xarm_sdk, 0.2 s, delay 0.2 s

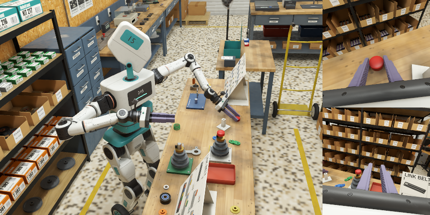R 517 -126 351, 76 64 -10, 64 -77 0, 24. L 533 530 20, 77 21 -60, 26 -97 0, 43. Base. Camera 1400 -1097 1203, -60 61 -51, 74 67 -7
right.set_servo_cartesian([517.0, -125.6, 351.1, -177.9, -84.5, 37.8])
right.set_gripper_position(162)
left.set_servo_cartesian([532.6, 530.4, 19.6, -179.8, -53.2, 15.0])
left.set_gripper_position(283)
base.move(0.0, 0.0, 0.0)

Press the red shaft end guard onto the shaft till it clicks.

left.set_servo_cartesian([532.6, 530.2, 45.4, -179.9, -53.2, 15.0])
left.set_gripper_position(221)
